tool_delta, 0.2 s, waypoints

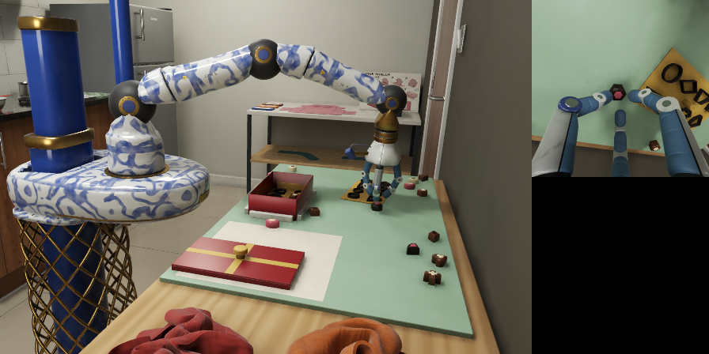R 306 366 1090, 0 99 12, 39 -11 92, 27, tips 0 -21 146, 19 10 147, -19 11 146. Base. Camera 424, 1 29 96, 100 -2 0

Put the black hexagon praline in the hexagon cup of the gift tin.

R499499500500500500508t500495500i503503499m496502500 B500500500
